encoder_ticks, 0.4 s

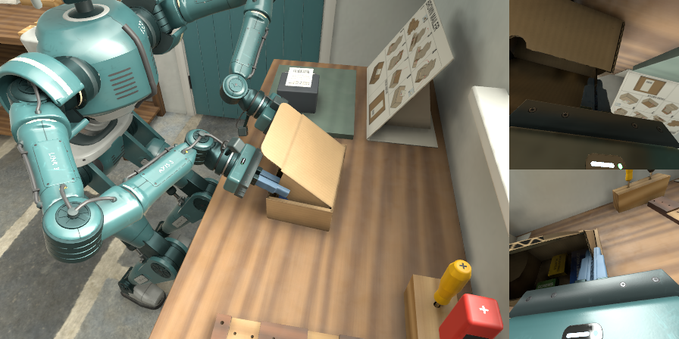R joints 74 44 -94 122 3 -77 95, 541 -135 845, 93 3 -37, 1 -100 -5, 2. L joints 108 18 -124 116 -148 78 123, 533 65 846, 86 5 -50, -7 100 -3, 2. Torso joints 255. Base. Camera 688 -669 1430, -27 67 -69, 94 34 -4
2887,2550,977,3442,2076,1177,3126,2,3276,2252,632,3366,366,2931,3448,2,255,0,0,2048

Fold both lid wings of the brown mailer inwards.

2885,2550,976,3440,2075,1177,3127,0,3275,2256,632,3369,361,2929,3452,16,254,0,0,2048
